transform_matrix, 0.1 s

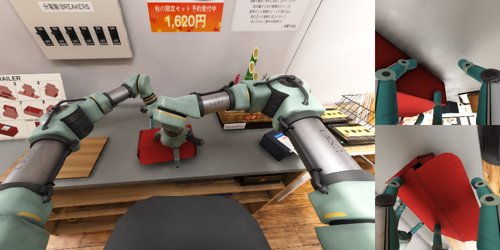R 447 51 85, 34 6 -94, -61 77 -18, 142, tips 0 -83 146, 70 41 147, -71 41 146. L 603 102 40, -12 -40 -91, 98 10 -17, 92, tips 0 55 147, 47 -27 146, -47 -27 147. Base. Head 0 42. Camera 111 1 497, 74 0 -67, 0 -100 0
right matrix: -0.712 -0.614 0.340 0.447 -0.636 0.769 0.057 0.051 -0.297 -0.176 -0.939 0.085; gripper: 0.142; thumb: 0.000 -0.083 0.146; index: 0.070 0.041 0.147; middle: -0.071 0.041 0.146
left matrix: -0.161 0.980 -0.121 0.603 0.913 0.101 -0.395 0.102 -0.375 -0.174 -0.910 0.040; gripper: 0.092; thumb: 0.000 0.055 0.147; index: 0.047 -0.027 0.146; middle: -0.047 -0.027 0.147
base: 0.000 0.000 0.000
head: -0.001 0.731

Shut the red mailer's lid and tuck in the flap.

right matrix: -0.707 -0.611 0.356 0.452 -0.634 0.771 0.064 0.052 -0.313 -0.180 -0.932 0.085; thumb: 0.000 -0.082 0.147; index: 0.071 0.041 0.147; middle: -0.071 0.041 0.147
left matrix: -0.162 0.979 -0.122 0.603 0.913 0.102 -0.395 0.104 -0.374 -0.175 -0.911 0.040; gripper: 0.094; index: 0.048 -0.028 0.146; middle: -0.046 -0.027 0.147
